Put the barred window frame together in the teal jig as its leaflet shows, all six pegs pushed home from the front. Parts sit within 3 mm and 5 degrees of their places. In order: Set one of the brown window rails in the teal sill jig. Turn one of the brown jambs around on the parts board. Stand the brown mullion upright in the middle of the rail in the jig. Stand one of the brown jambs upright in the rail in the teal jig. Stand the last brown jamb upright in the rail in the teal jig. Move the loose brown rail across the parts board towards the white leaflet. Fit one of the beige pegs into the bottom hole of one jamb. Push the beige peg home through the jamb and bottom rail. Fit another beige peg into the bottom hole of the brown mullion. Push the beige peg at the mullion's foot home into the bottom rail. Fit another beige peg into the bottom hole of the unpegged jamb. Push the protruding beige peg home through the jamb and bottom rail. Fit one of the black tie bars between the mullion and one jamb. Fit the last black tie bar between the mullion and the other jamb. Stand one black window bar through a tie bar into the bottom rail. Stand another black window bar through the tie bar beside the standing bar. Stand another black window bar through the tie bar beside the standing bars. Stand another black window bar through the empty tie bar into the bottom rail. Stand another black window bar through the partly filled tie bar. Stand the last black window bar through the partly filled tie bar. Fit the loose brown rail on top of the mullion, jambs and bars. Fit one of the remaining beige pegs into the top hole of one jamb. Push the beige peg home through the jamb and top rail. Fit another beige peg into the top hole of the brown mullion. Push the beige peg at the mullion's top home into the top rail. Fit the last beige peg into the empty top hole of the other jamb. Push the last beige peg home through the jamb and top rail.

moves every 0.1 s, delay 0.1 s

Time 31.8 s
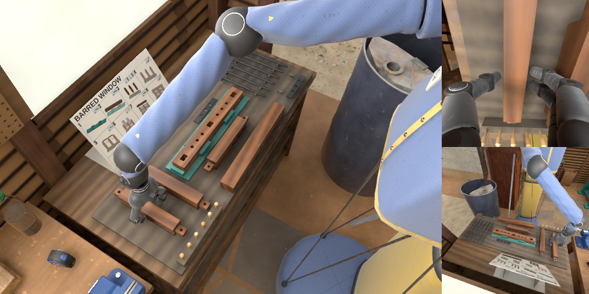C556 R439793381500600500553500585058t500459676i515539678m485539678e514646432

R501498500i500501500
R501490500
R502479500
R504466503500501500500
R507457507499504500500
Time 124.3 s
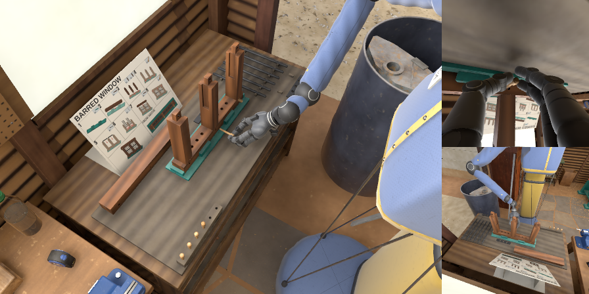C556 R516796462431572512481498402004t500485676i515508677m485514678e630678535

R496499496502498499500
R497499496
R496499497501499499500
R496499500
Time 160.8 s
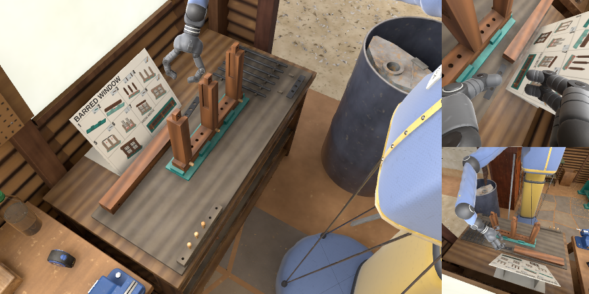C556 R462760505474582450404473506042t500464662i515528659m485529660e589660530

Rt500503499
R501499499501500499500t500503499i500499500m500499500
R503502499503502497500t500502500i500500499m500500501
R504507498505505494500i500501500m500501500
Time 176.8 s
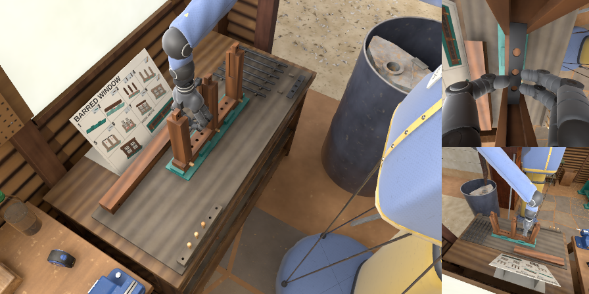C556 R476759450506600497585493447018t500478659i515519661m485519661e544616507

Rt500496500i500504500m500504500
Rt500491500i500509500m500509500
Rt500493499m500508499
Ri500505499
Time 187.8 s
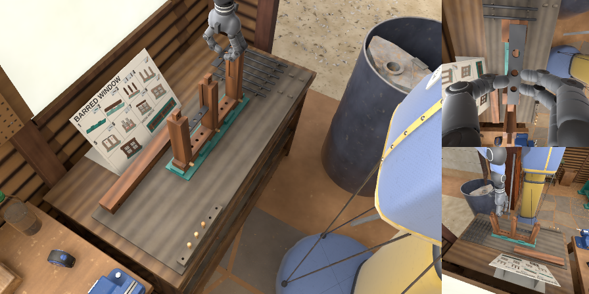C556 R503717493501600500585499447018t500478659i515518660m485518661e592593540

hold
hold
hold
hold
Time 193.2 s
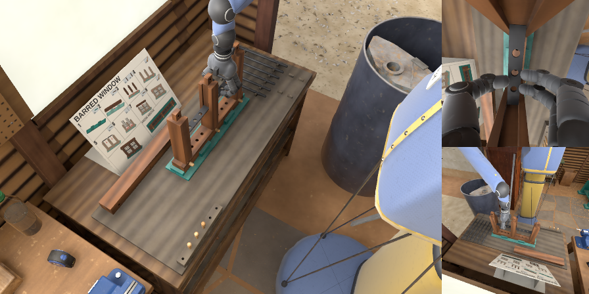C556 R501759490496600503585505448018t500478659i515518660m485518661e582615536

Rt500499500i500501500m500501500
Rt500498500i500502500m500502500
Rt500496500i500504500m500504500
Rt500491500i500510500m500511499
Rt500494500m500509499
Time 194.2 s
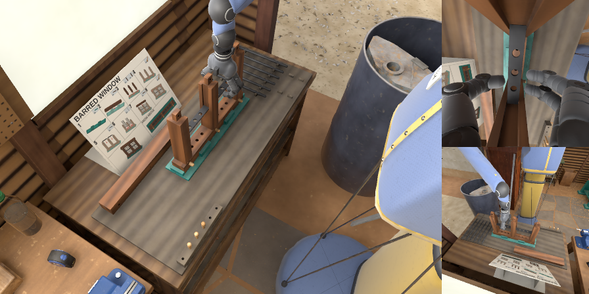C556 R501759490496600503585505448036t500470658i515529660m485529660e582615536

R500497498
R501488498
R501475499
R501460499
R501448499e507469503
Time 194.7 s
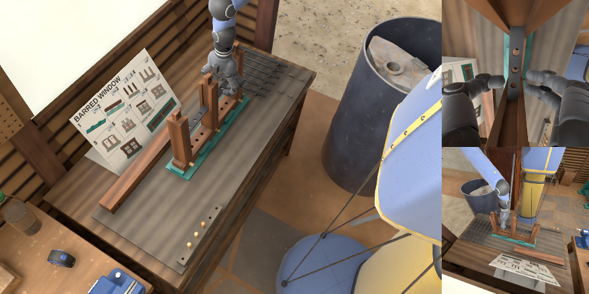C556 R501754490495600503585505448036t500470658i515529660m485529660e583613537

R501440499
R500437498
R501444499
R500452499
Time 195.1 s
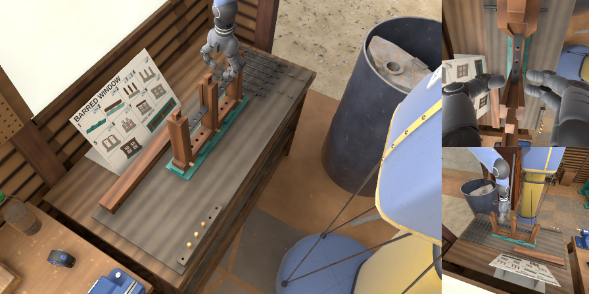C556 R501730489495600503585506448036t500470658i515529660m485529660e588599539

R500465499e504480499
R500476499e501486498
R500487498
hold
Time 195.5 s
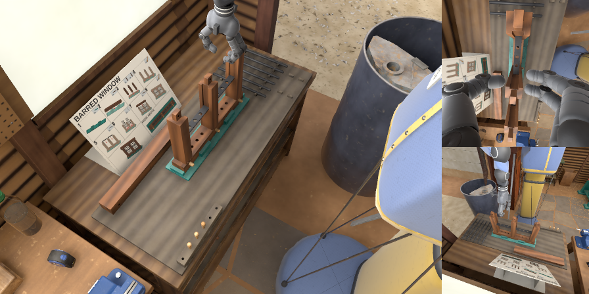C556 R501714489495600503585505448036t500470658i515529660m485529660e591590539

R501498499
R501498499
Rt500500501
Rt500493508i500507507m500507507
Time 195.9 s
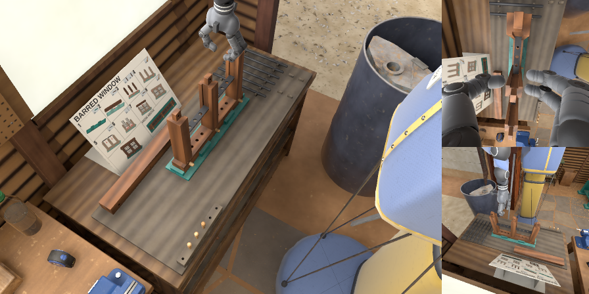C556 R501713490496600503585505448036t500470658i515529660m485529660e591589539

Rt500477517i500526517m500526517
Rt500457519i500547518m500547518
Rt500450509i500551509m500551509
Rt500465501
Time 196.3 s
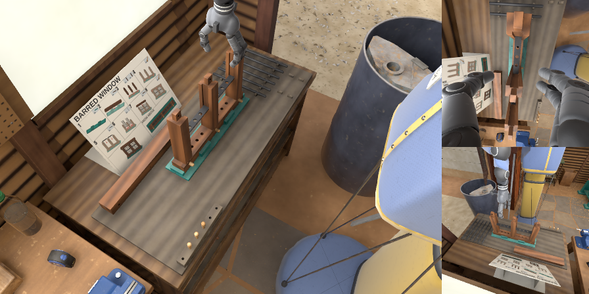C556 R501713490496600503585505448108t500436679i515566680m485566680e591589539

Rt500481497i500515498m500515498
Ri500504499m500504499
hold
Rt500504500i500496500m500496500
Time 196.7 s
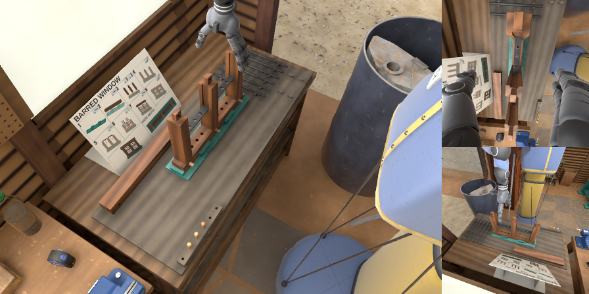C556 R501713490496600503585505448152t500408677i515590678m485590678e591589539

Rt500512500i500488500m500488500
Rt500511500
Rt500510499i500490499m500490499
Rt500507499i500490499m500490499
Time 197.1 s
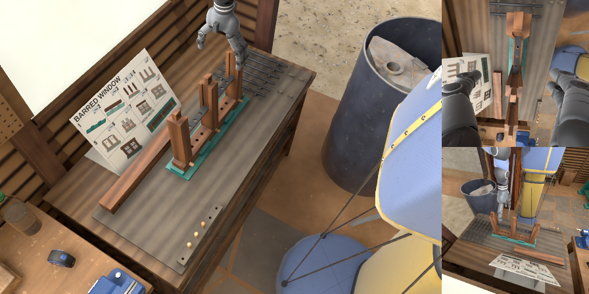C556 R501713490496600503585505448136t500420677i515578679m485578679e591589539

Rt500506500i500489500m500489500
Rt500506500i500488500m500488500
Rt500507500i500488500m500488500
Rt500507500i500488500m500489500
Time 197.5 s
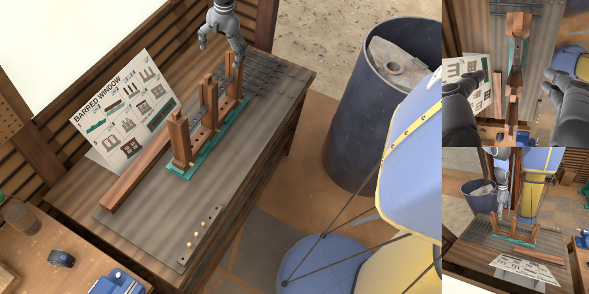C556 R501713490496600503585505448113t500429677i515564678m485564678e591589539

Rt500508500i500488500m500488500
Rt500508500i500488500m500488500
Rt500509500i500488500m500488500
Rt500509500i500488500m500488500
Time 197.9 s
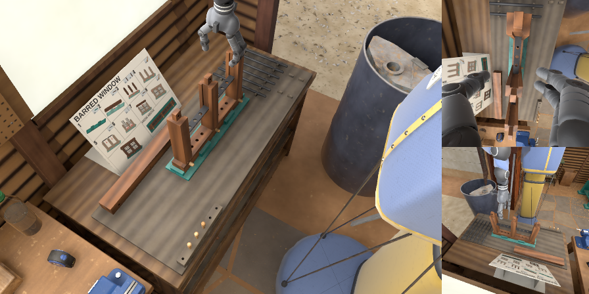C556 R501713490496600503585505448089t500438677i515549678m485550678e591589539

Rt500510500i500488500m500488500
Rt500509500i500488500m500488500
Rt500511500i500488500m500488500
Rt500512500i500488500m500488500
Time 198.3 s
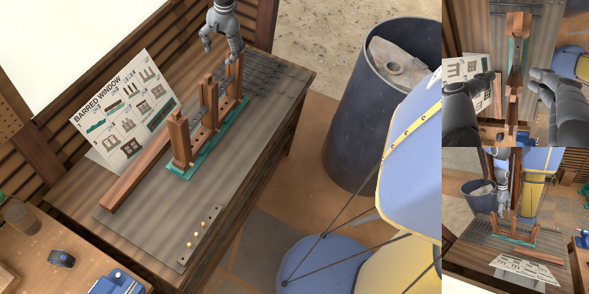C556 R501713490496600503585505448063t500450677i515535678m485536678e591589539

Rt500512500i500488500m500488500
Rt500512500i500488500m500488500
Rt500513500i500494500m500494500
Rt500513500i500495500m500495500
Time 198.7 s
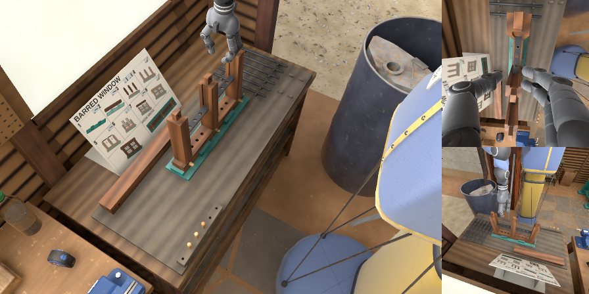C556 R501713490496600503585505448033t500465677i515521678m485521678e591589539

Rt500513500
Rt500502499i500496499m500496499
Rt500507497i500493498m500493498
R502499498t500503499i500499499m500498499
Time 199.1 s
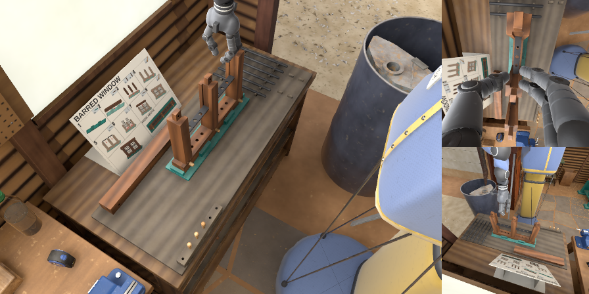C556 R501713490496600503585505448018t500477676i515517678m485517678e591589539

R509503494498503504500t500508499i500497499m500496499
R518509490496506508500t500510497i500494498m500494498
R528516487494510512500t500500501i500503501m500503501
R535522486492513515500t500496502e564530524
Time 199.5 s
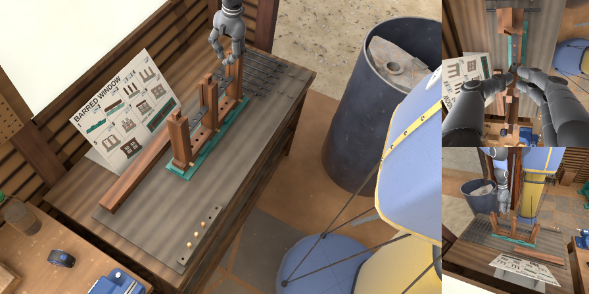C556 R506716487488599500581510442002t500486674i515511676m485511676e598592543

R538526487490516517500e573530522
R538529488489518517500e577533518
R535531492488520516500
R534535497488522515500
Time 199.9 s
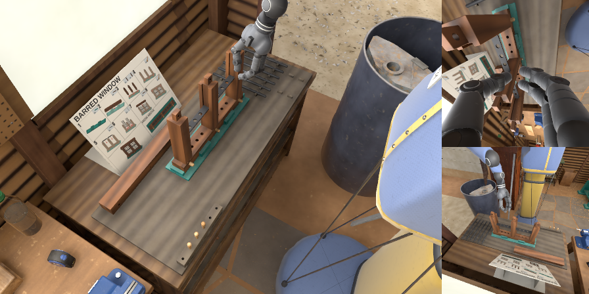C556 R521728482464593492561517422013t500481676i515517678m485517678e625604551

R531536503488523514500
R529538508487525513500
R525538513487525512500e555524496
R523539517488526512500
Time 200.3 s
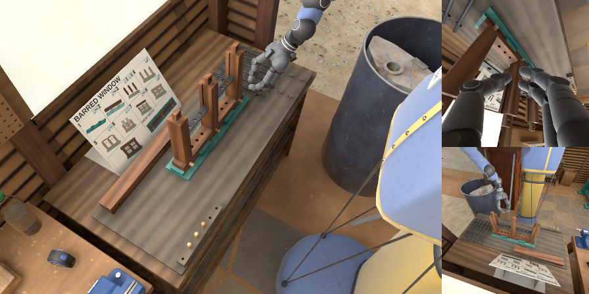C556 R533744485444583493526510404013t500481676i515517678m485517678e654620553

R522539520488526511500
R523539520488526510500
R523537521488526511500
R525535520489526511500e505524495
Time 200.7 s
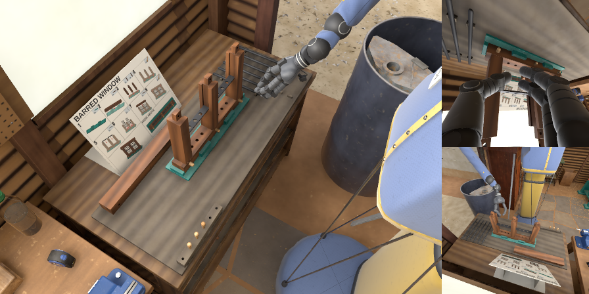C556 R542761494432574504487493401013t500481676i515517678m485517678e667630551

R527533519490526511500e499527495
R528530519491527511500e496532494
R530528518492527511500e493535493
R530524517494527512500
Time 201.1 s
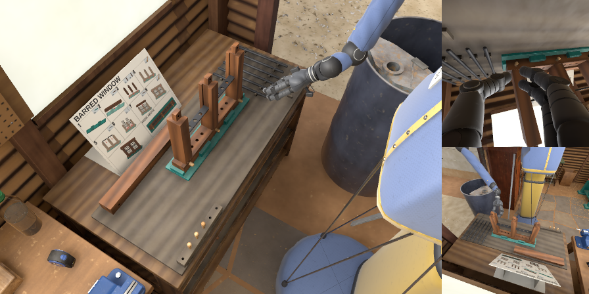C556 R554774503427565521453474416013t500481676i515517678m485517678e668641549

R523524517496524511500
R514524517497520509500
R501520515499514507500
R493515510
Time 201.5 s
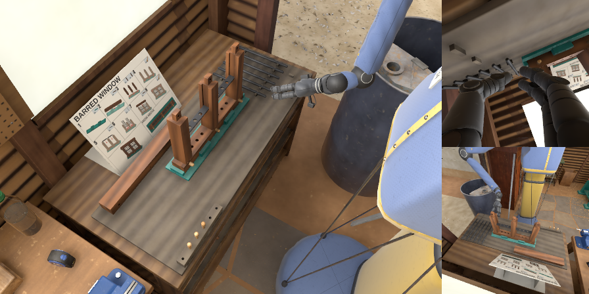C556 R562784512427556540434460436013t500481676i515517678m485517678e664656545

R492508505501502501500
hold
hold
hold
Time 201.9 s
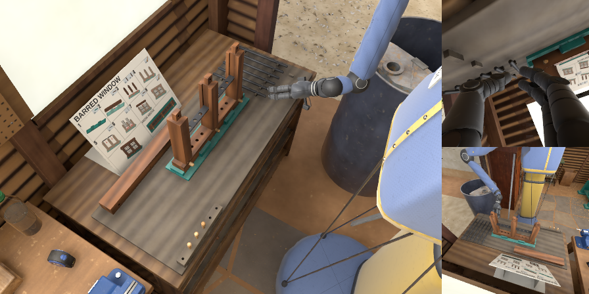C556 R559788514428555542433459438014t500481676i515517678m485517678e660661544

hold
R500499499
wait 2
R497506503
R493514507
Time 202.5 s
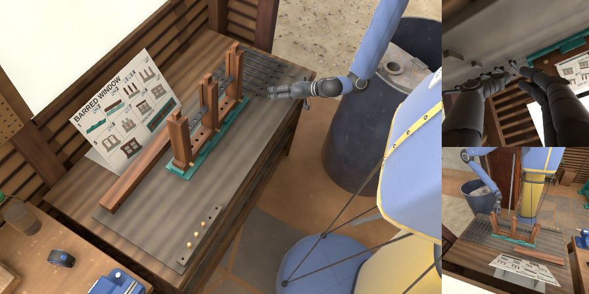C556 R559788514428555542433459438014t500481676i515517678m485517678e660662543

R488519511
R485520512500501500500
R485515510
R488509506
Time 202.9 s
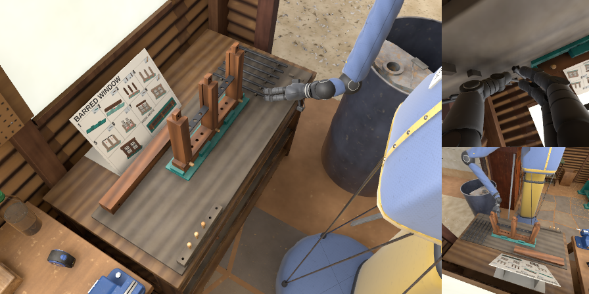C556 R554796519428554543433459439014t500481676i515517678m485517678e656665542

R494503503
hold
hold
Rt500503501i500496500m500496500
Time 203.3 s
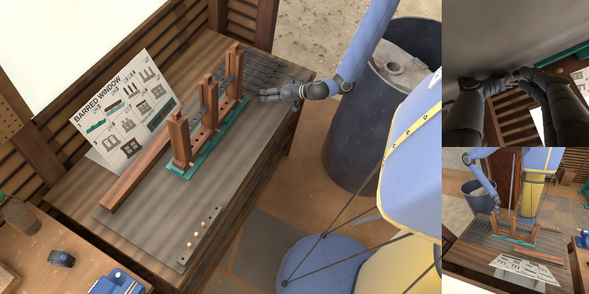C556 R551799521428554543432459439013t500482676i515517678m485517678e654667542

Rm500495500
Rt500504500i500495500m500495500
Rt500505500i500495500m500495500
Rt500501500i500499500m500495500
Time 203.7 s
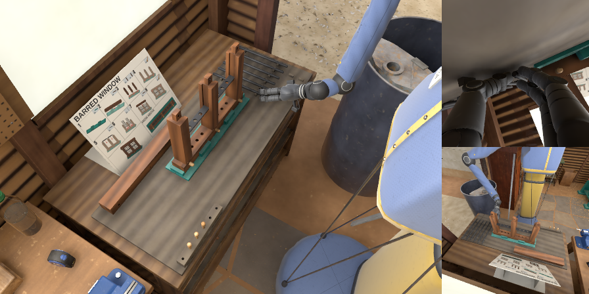C556 R551799521428555543432459439006t500485677i515514678m485513678e654667542

Ri500501500m500495500
Rt500509496i500492497m500495498
Rt500519491i500484493m500489494
Rt500525487i500479490m500485491
